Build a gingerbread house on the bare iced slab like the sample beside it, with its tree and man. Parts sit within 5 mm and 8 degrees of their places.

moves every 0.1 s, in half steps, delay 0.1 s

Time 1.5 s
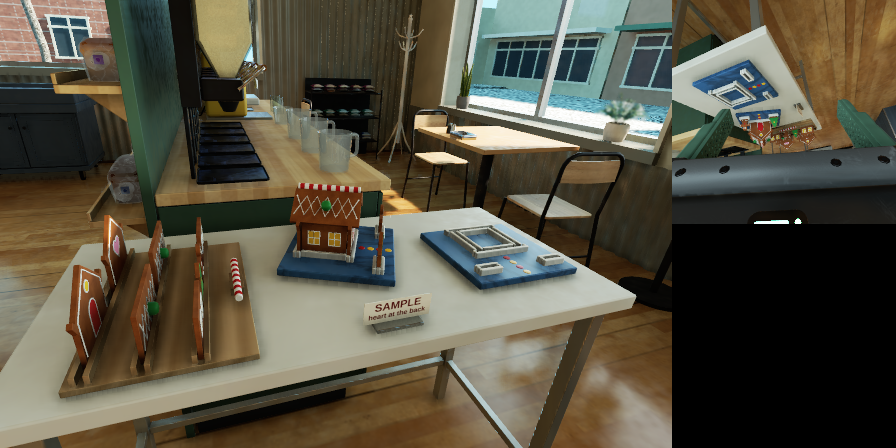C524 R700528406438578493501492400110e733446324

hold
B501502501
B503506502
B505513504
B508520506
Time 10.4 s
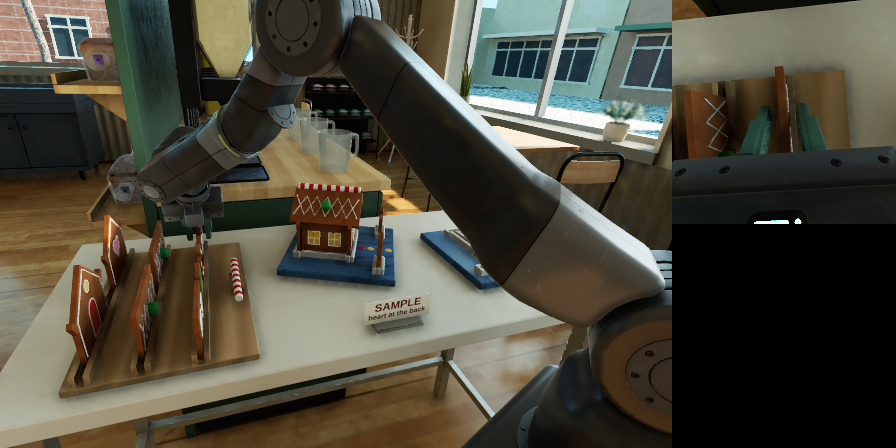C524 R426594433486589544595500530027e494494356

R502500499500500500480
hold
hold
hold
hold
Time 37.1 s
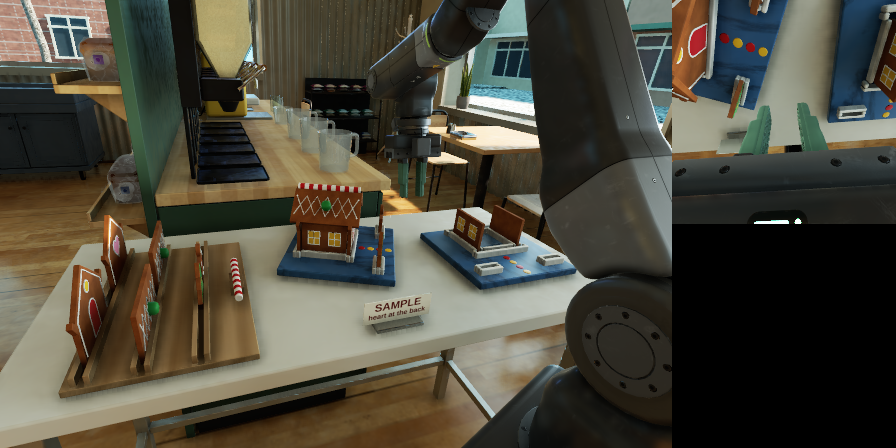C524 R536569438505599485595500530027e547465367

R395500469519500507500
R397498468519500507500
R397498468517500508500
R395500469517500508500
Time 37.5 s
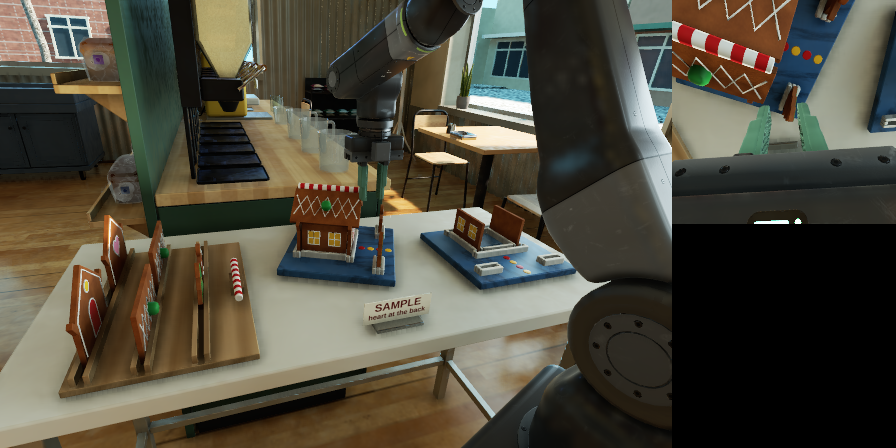C524 R516569432502600497595500530027e542462360

R395500469519500507500
R397498468519500507500
R397498468516500506500
R397500468516500506500
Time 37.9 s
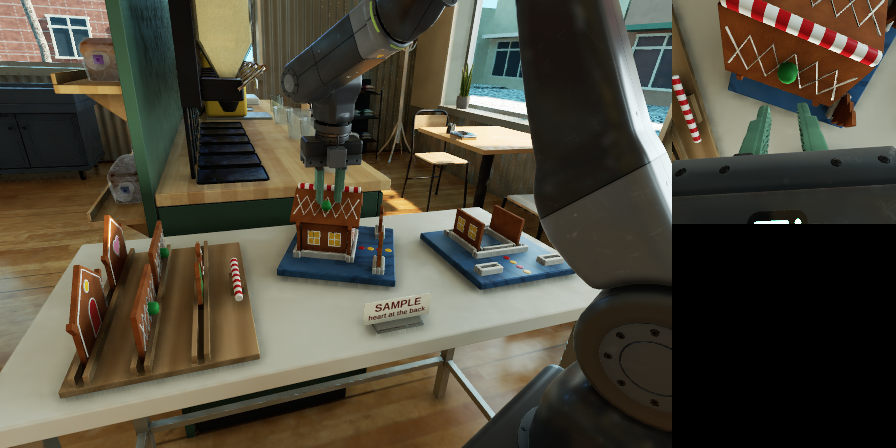C524 R491570425497599511595500530027e532462351

R395500471519500507500
R397502470519500507500
R397504468519500507500
R397508468517500508500
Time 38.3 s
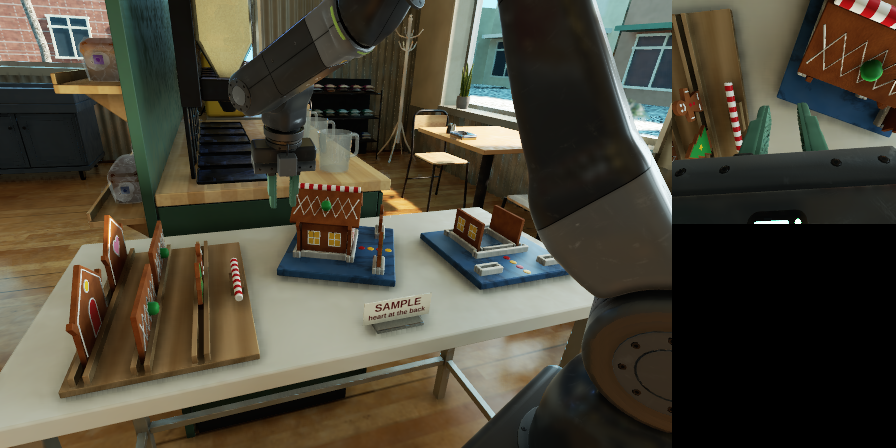C524 R471570420494597522595499530027e525463347

R397510470517498508500
R400514471518498505500
R402520471518500505500
R413532474514500506500
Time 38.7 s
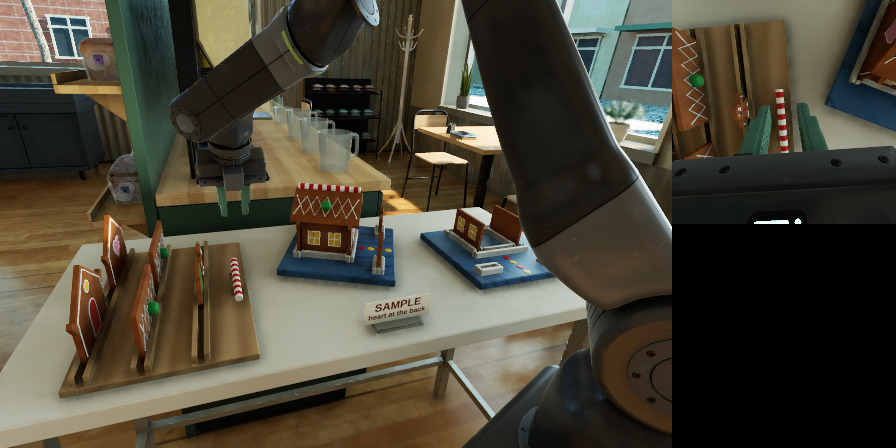C524 R446573413490593536595499530027e511470342

R429540479512500507500
R461540487507500504500
R486534494
R499518498
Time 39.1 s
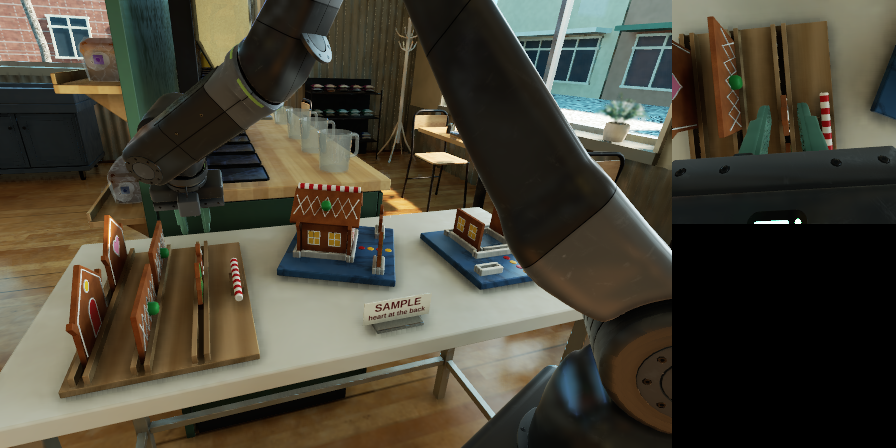C524 R433581409487589543595499530027e502477342

hold
hold
hold
R502500501
hold
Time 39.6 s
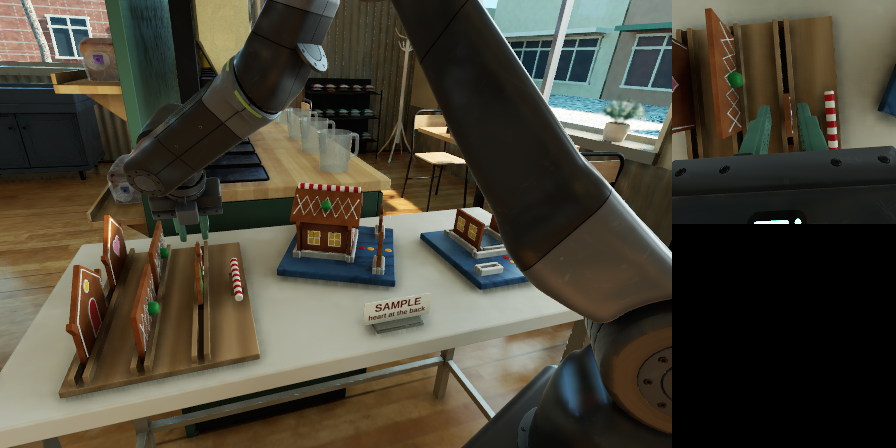C524 R433583409487589543595500530027e502477342

R504504501
R505516503502500501500
R506528505
R503538503
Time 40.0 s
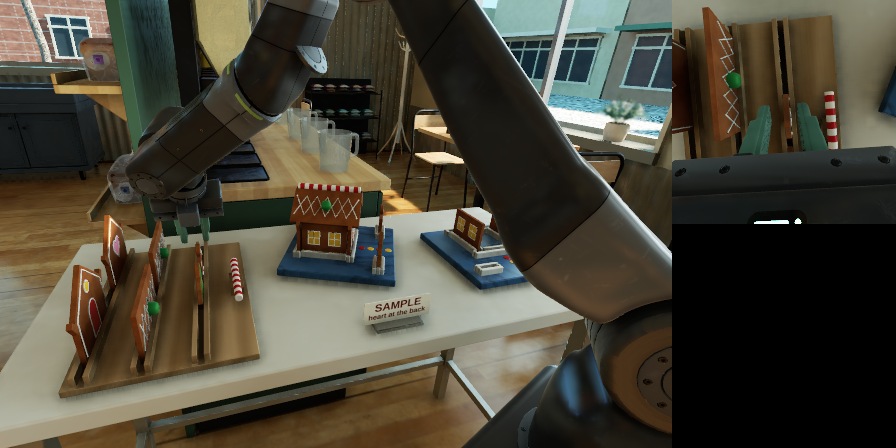C524 R433586410487589544595500530027e501479343

R502536501
R502532499
R504520499
hold
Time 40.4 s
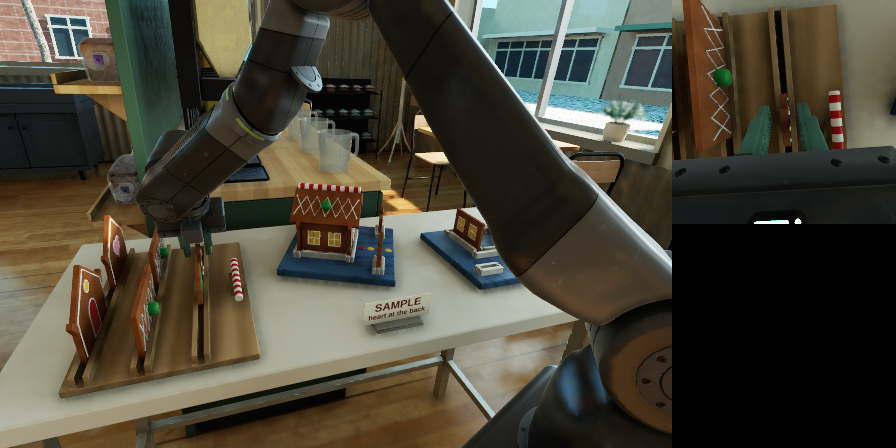C524 R433593410487589544595500530027e498482344

hold
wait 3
R502498501
R505498503
hold
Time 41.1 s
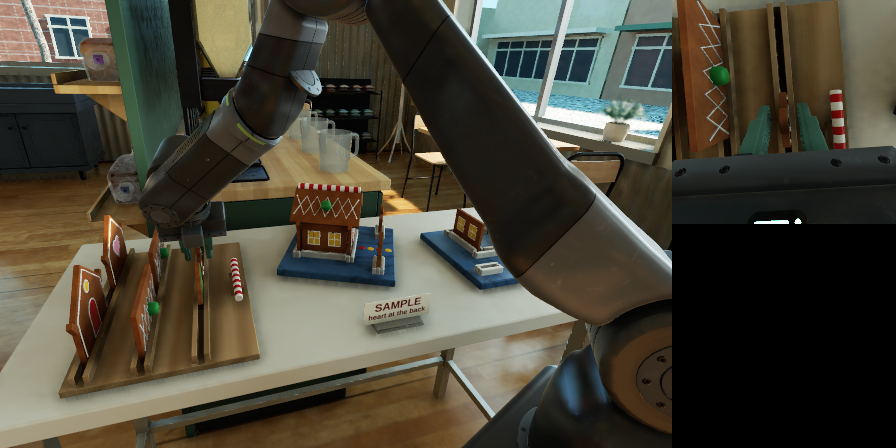C524 R433594410487589544595500530027e498482344

hold
R502498499
R502498499500500500480
hold
R502498499
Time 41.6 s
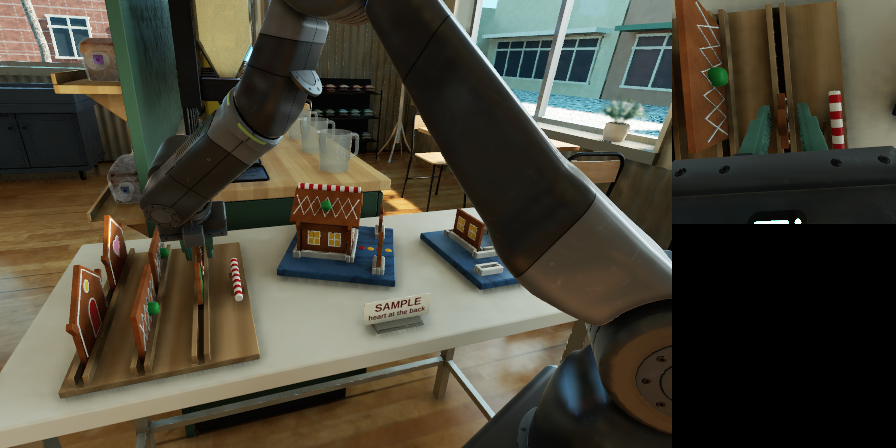C524 R434594410487589544595500530027e498482344

hold
hold
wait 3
R504478499
R504456501
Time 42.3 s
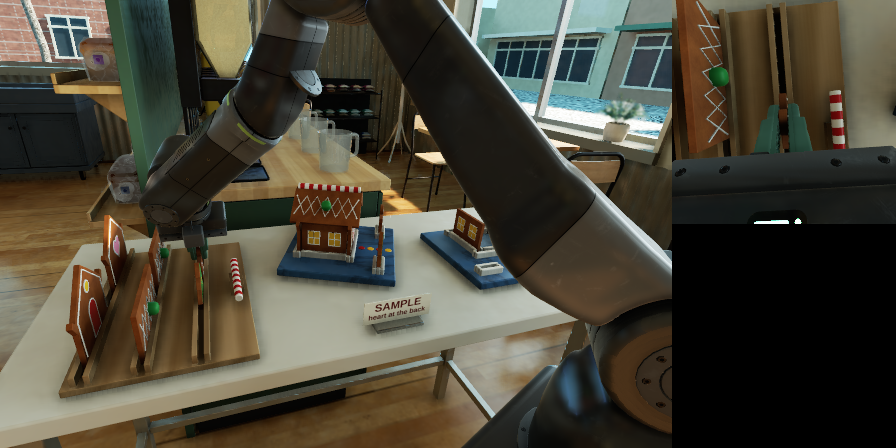C524 R433594410486589544595500530008e498482344

R513432502500502500500
R528422504500506500500
R557424508500514500500
R585436512500520500500
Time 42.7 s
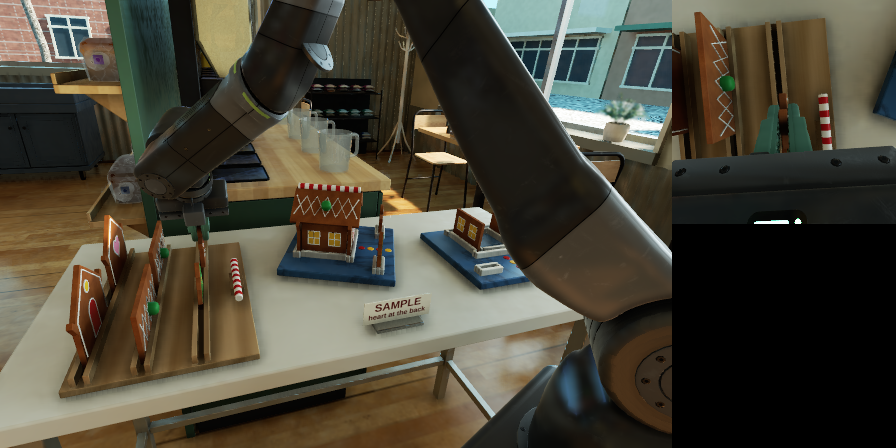C524 R437579411488589544596500527008e507473341

R605450515500524500500
R613462514500526500500
R618474517500526500500
R618482517500526500500
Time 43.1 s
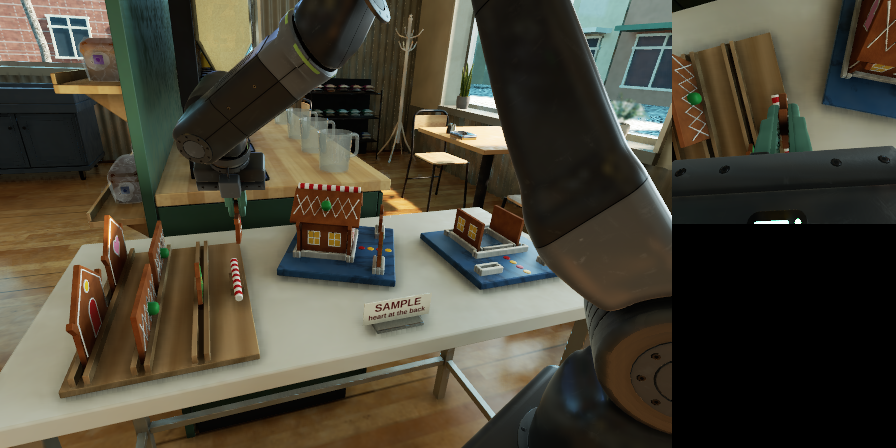C524 R459570414495589546600500510008e521463340

R618486517499528498500
R617488515499528498500
R617492515500528500500
R619494515502528499500
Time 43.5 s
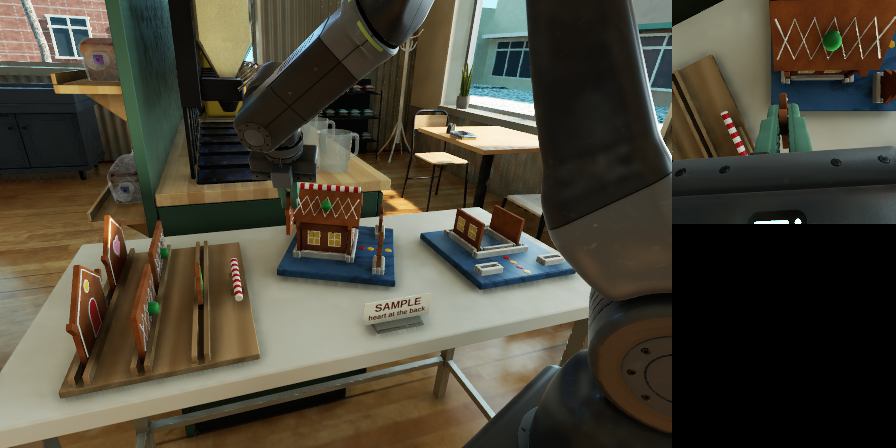C524 R484567417505589545599500490008e533457340

R619496515502528499500
R619496515500528500500
R617498515499528498500
R617498515499528498500
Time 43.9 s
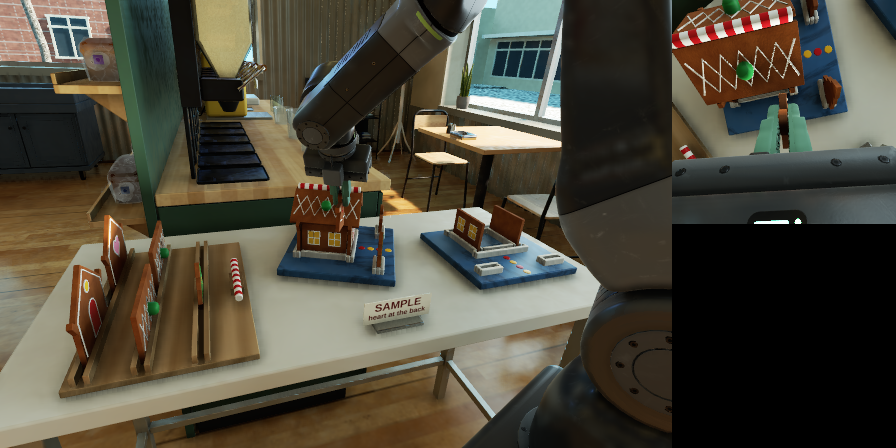C524 R509567421513589543595500470008e543454340

R617496515500526500500
R619496513500526500500
R617496513501528498500
R617498513501528498500
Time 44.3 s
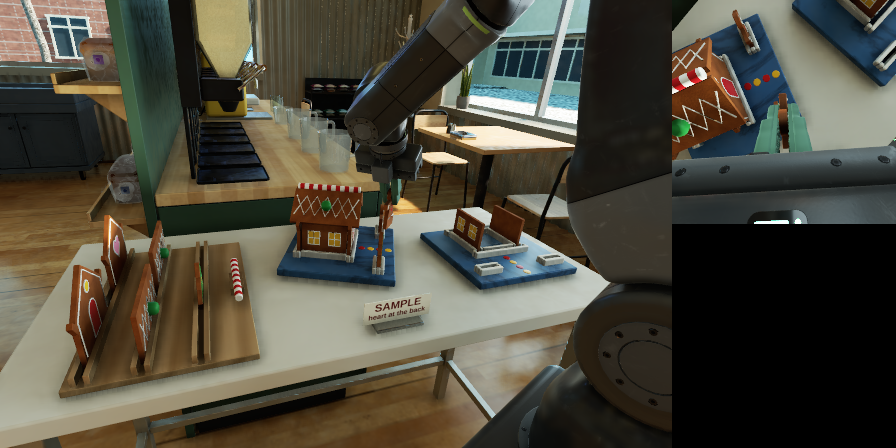C524 R534566424522589540587500451008e551452340

R617498513500528500500
R617498513500528500500
R617496515501528498500
R617498515501528498500
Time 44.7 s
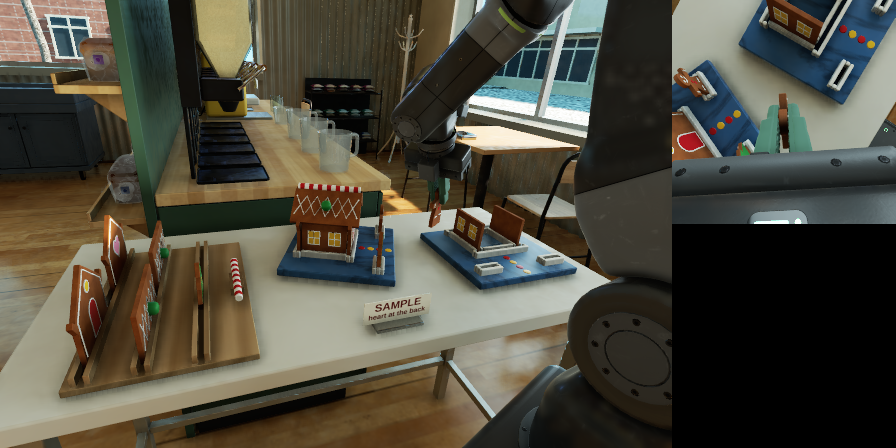C524 R559566427529589534576500435008e558452342

R615500514500528500500
R615502514500528500500
R615504514499526498500
R615506514501526498500
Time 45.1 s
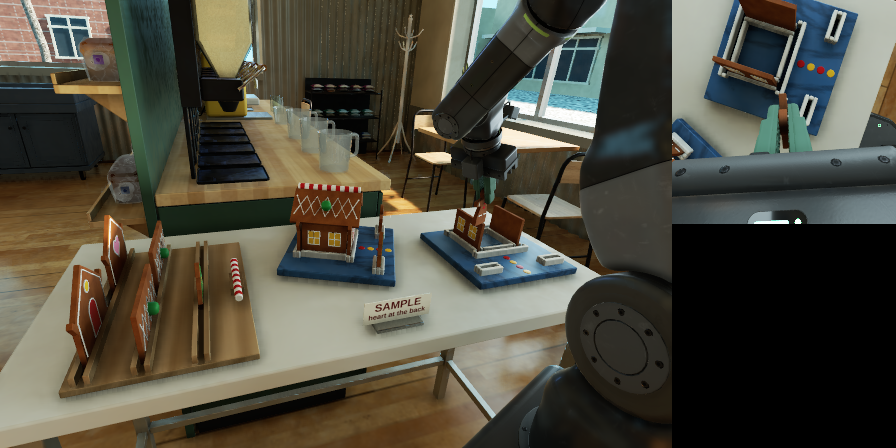C524 R584567430536589528561500421008e565453347

R615510514502528499500
R615516514500528500500
R611526515499526498500
R604536513501524498500
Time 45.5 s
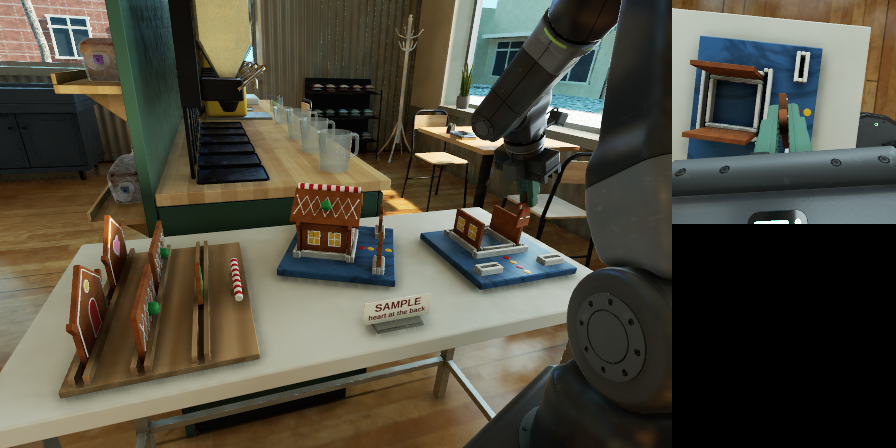C524 R605569432540589521546500411008e571455354

R589552511501522498500
R569562509500518500500
R539558505
R515544502
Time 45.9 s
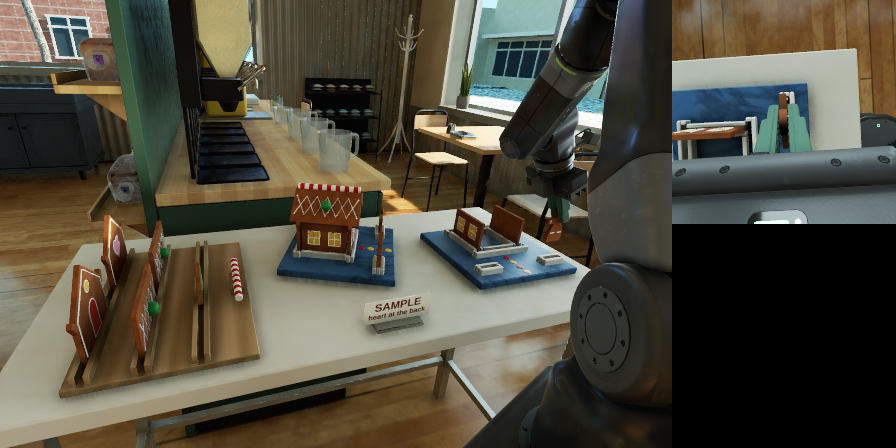C524 R626581435543589513530500405008e580463369

R501522498501500498500
R499506498
hold
hold
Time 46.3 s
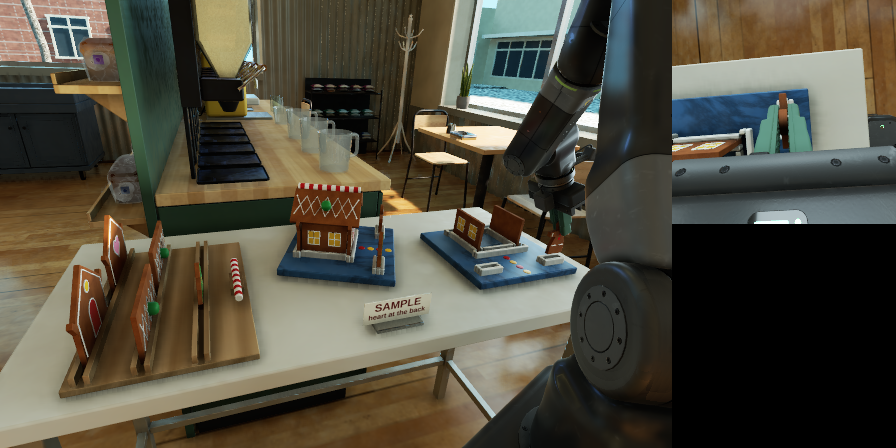C524 R627586435544589514530500405008e581464371

hold
hold
R497498497
hold
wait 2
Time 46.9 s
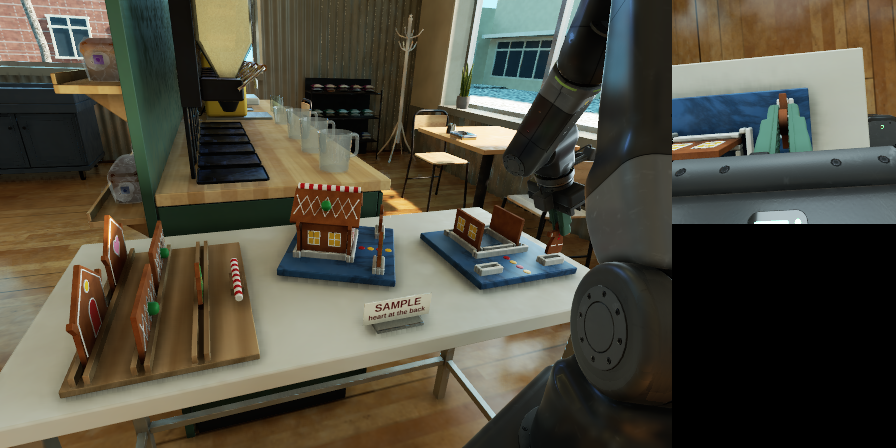C524 R627586435544589514530500405008e581464371

R498502499
R497506497501500502500
R497508497
R499510496498502501500
R499510496
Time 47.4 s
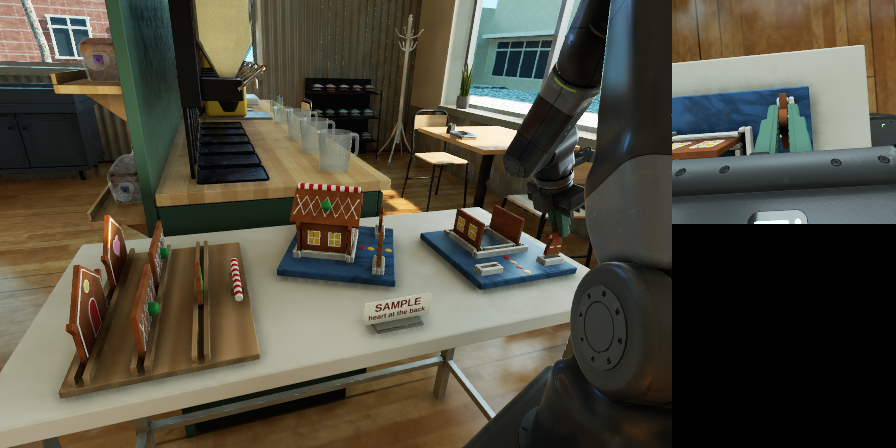C524 R626587434543589514530500405008e581465372

R498510499500500500500
R499508498
R499510498
R499514496
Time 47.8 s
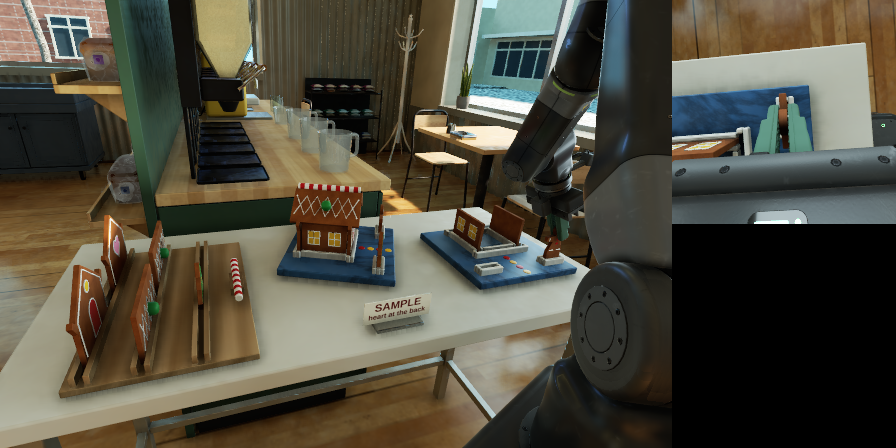C524 R626589434543589513530500404008e581466373

R498510499
R498506499
hold
R499500498
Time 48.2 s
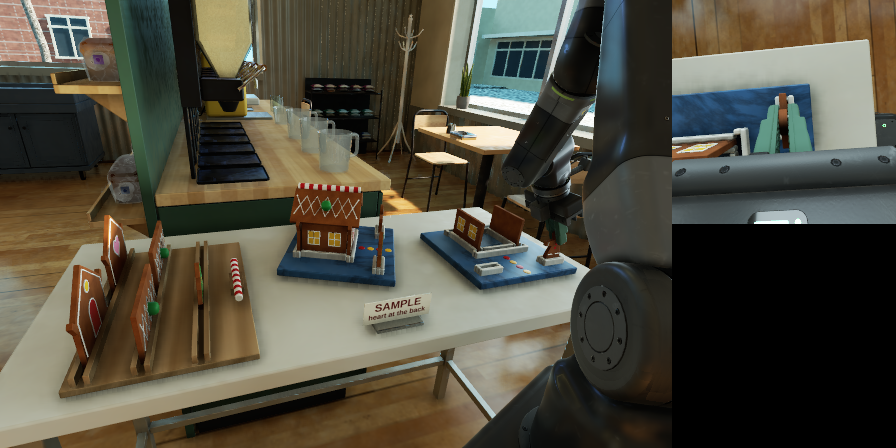C524 R626591435543589513530500404008e581467375

hold
hold
R499498498500500500519
hold
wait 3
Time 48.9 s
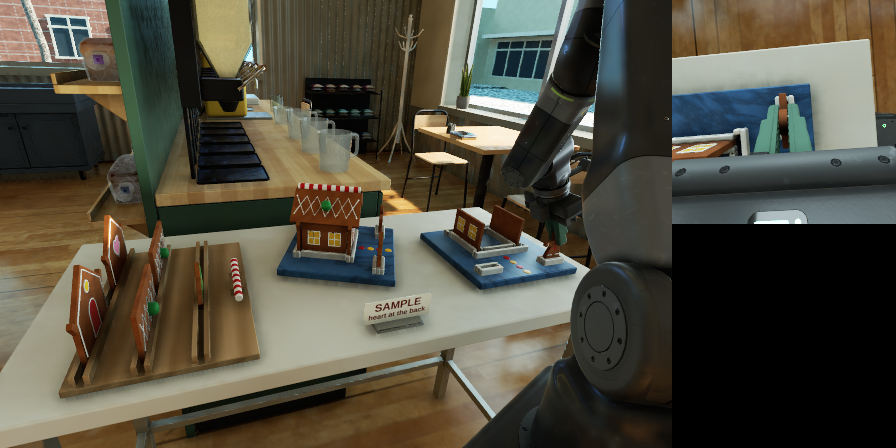C524 R626592435543589513530500404022e581467375

hold
hold
hold
hold
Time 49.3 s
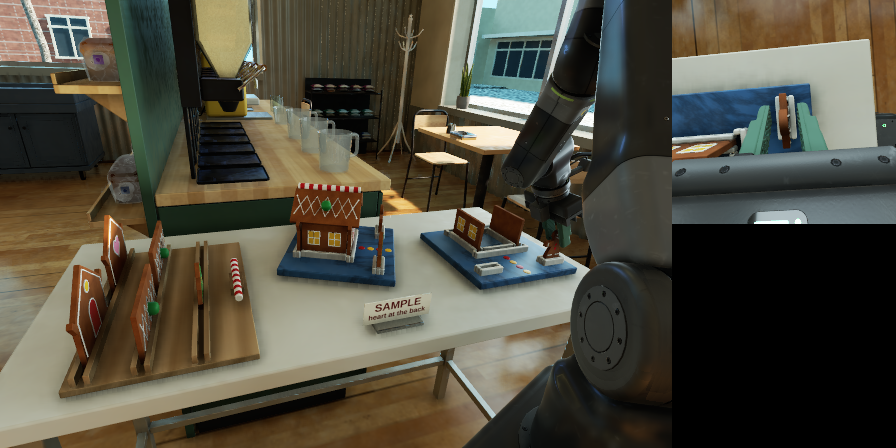C524 R626592435543589513530500404027e581467375

hold
hold
hold
hold
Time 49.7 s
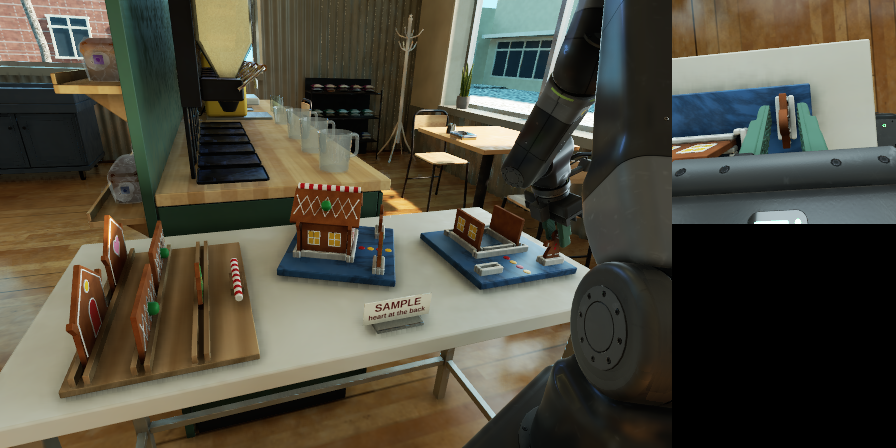C524 R626592435543589513530500404027e581467375

hold
hold
hold
R499478496
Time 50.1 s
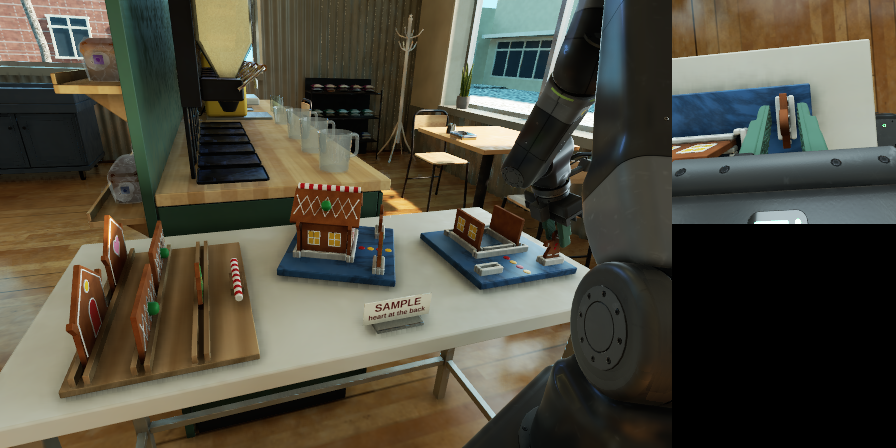C524 R626592435543589513530500404027e581467375

R499456496
R498442499
R493440498
R472448492499494502500
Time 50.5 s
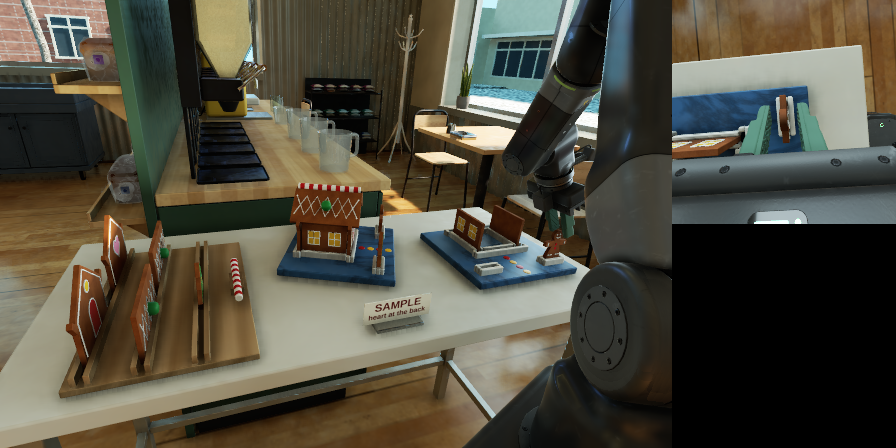C524 R626583434543589513530500404027e579462368

R445460485497486503500
R417472479495480504500
R396480475493476506500
R387488471493474506500
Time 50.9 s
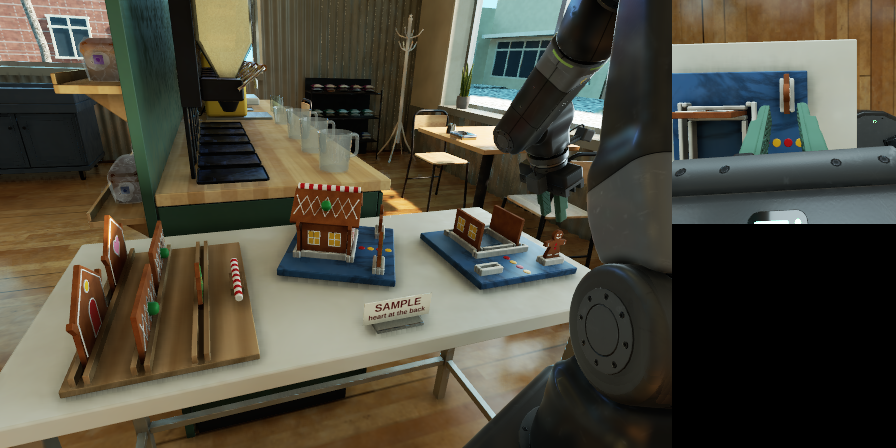C524 R613575431540591515540498408027e572457358

R387492471495474506500
R385494472495472506500
R385496472496472507500
R385498470496472507500
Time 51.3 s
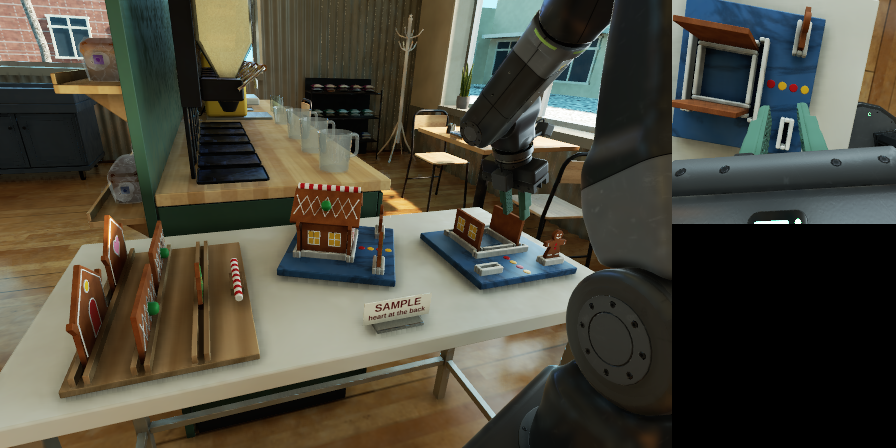C524 R588573426533593519558497418027e565453350

R385498472495472506500
R385500472497472505500
R383500472497472505500
R385500472497472505500
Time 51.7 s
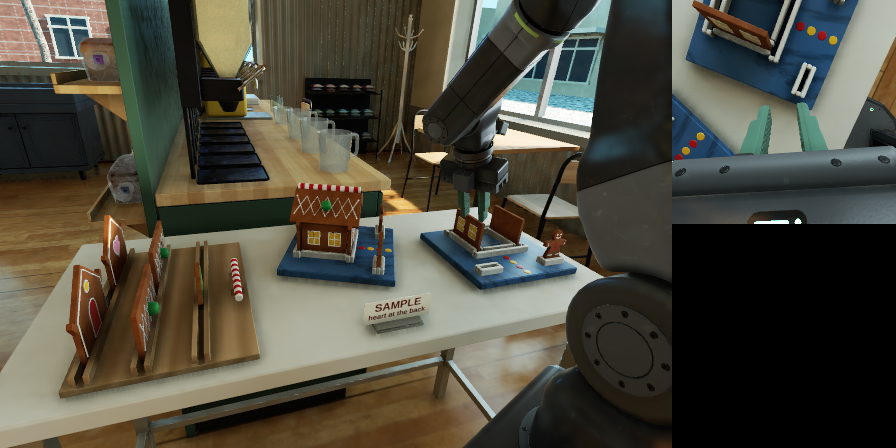C524 R564573420525594523573497432027e558452343

R385500472497472505500
R385502472499472504500
R383500472499472504500
R383500472501472504500
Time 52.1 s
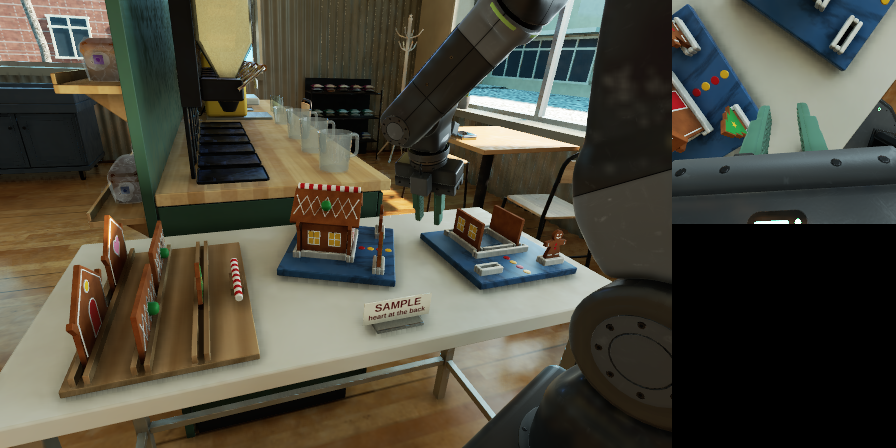C524 R543573415519595526584498446027e553452340

R385500472501472504500
R386500474501470504500
R386500474501470504500
R385502472501472504500
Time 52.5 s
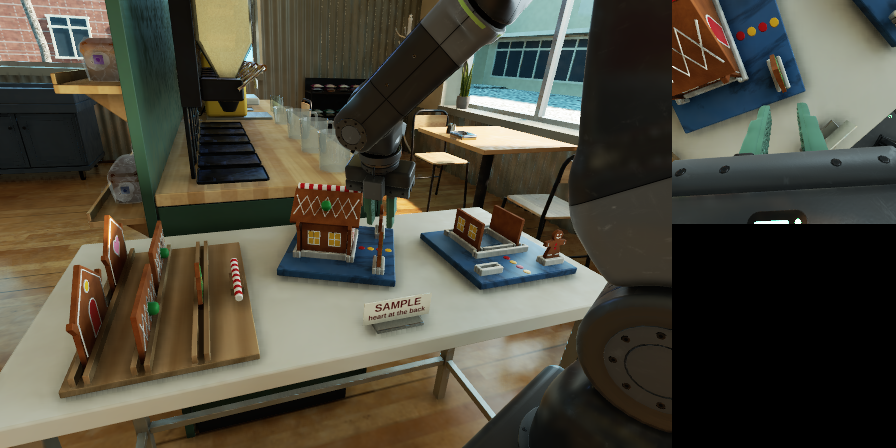C524 R515573409510595530595500467027e544453337

R383500472503472503500
R384500474505472503500
R386500474505472503500
R388502473504472501500
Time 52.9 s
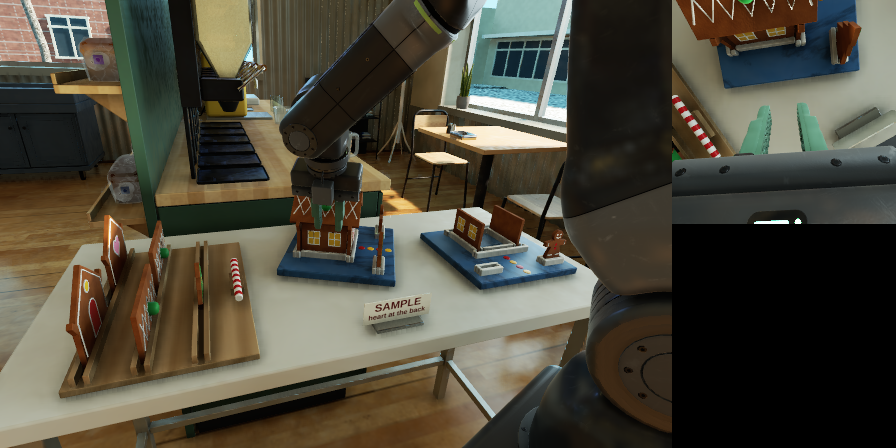C524 R491573403503594534599502487027e534456335

R388502473504472501500
R388504473505472503500
R388506473507472502500
R388508473506472500500
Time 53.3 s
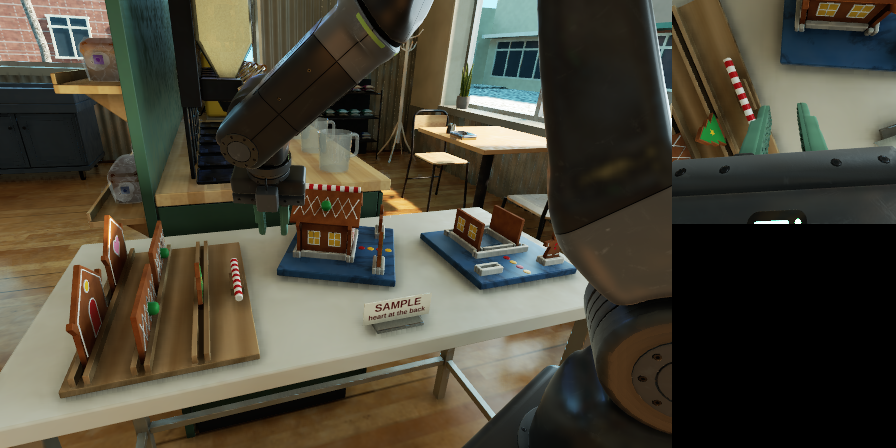C524 R466574397495593537600502508027e523460334

R390510472506472500500
R401516475506476500500
R417524479506480500500
R448528486504486501500
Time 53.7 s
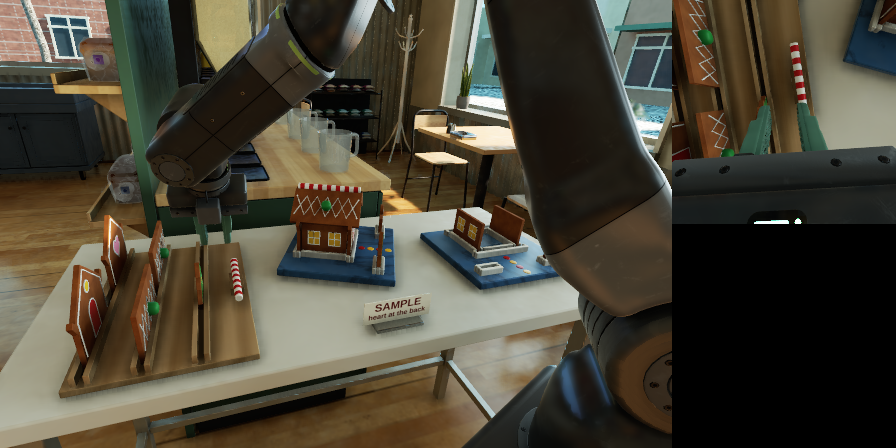C524 R443577392489591540596500526027e510468332

R479526494
R498514499
hold
hold
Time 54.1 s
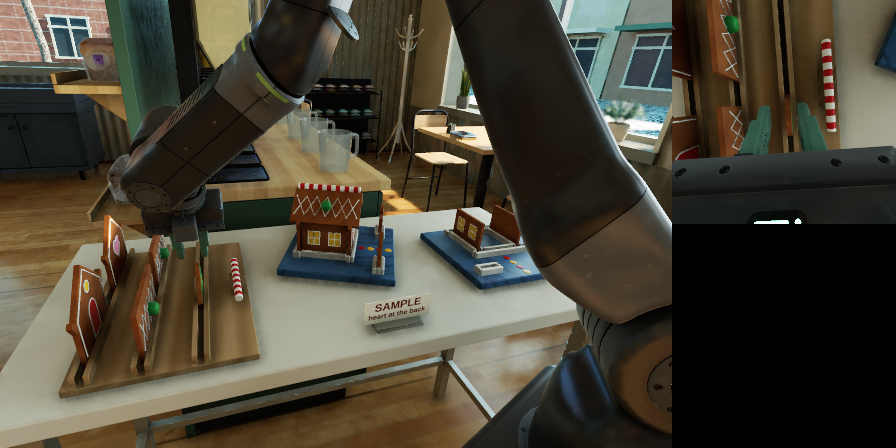C524 R438582391487590541595500531027e507470332

hold
hold
R504498501
R506498500
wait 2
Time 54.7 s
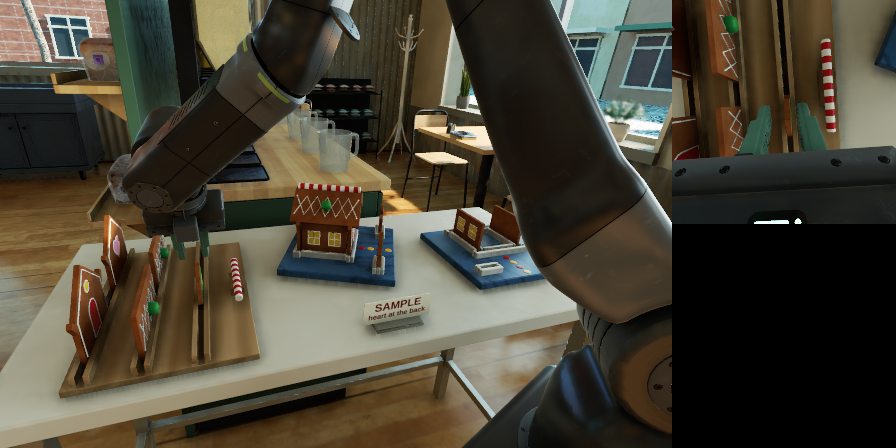C524 R439582391487590541595500531027e507470333

hold
R502512501
R505528503502500501500
R505542503
R502544501
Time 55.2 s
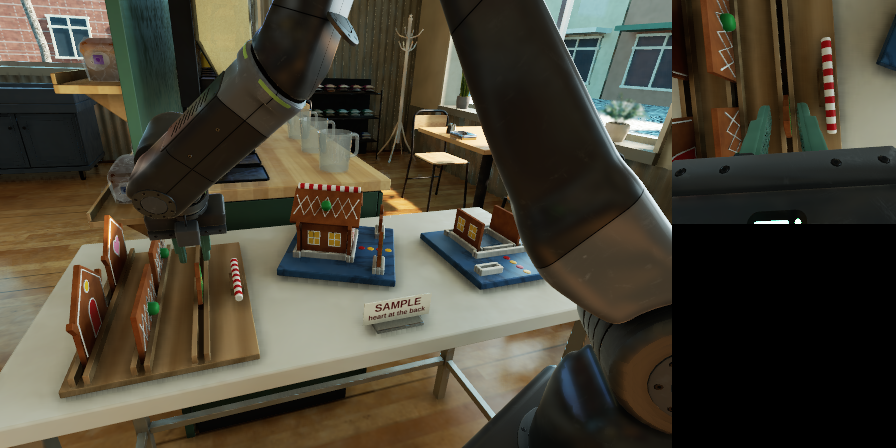C524 R439586391487590542595500530027e505472334

R502540499
R504530499
R504514499
R502504499
